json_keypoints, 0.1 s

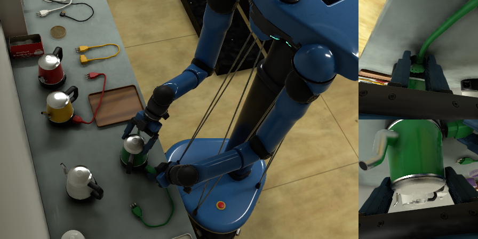R 505 -60 118, 60 17 -78, -29 96 -1, 89. L 478 45 23, 16 -59 -79, 96 26 0, 28. Base. Camera 1030 678 1708, -38 -39 -84, -82 55 12
{"right": {"points": [434.0, -81.3, 212.2, 521.5, -112.4, 118.6, 489.4, -8.2, 117.5]}, "left": {"points": [458.8, 115.9, 117.9, 501.4, 51.0, 23.3, 455.3, 38.4, 23.3]}, "base": [0.0, 0.0, 0.000]}

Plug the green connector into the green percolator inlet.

{"right": {"points": [435.2, -82.9, 213.2, 520.5, -108.1, 118.9, 491.6, -14.4, 118.7]}, "left": {"points": [460.3, 108.0, 117.3, 498.6, 43.0, 22.1, 461.8, 32.6, 22.1]}}
